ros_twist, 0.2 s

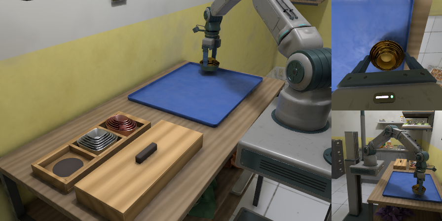R 570 -390 69, 0 0 -100, 9 -100 0, 99. Base. Camera -45 866 540, 50 -72 -48, -82 -57 0

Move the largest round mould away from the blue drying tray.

twist: {linear: {x: -0.007, y: 0.136, z: 0.062}, angular: {x: 0.00, y: 0.00, z: 0.09}}
gripper: {position: 0.093}
cmd_vel: {linear: {x: 0.000, y: 0.000}, angular: {z: 0.00}}
